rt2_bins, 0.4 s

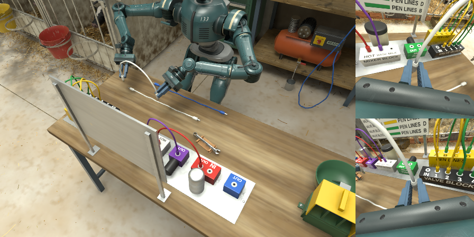R 555 -195 997, 81 41 -43, 46 -89 1, 14. L 574 60 998, 78 -40 -48, -46 -89 0, 14. Base. Camera 1261 700 1889, -51 -40 -76, -55 83 -6

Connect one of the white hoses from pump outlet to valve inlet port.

0 151 112 122 130 126 125 254 156 118 122 128 128 131 254 128 128 128
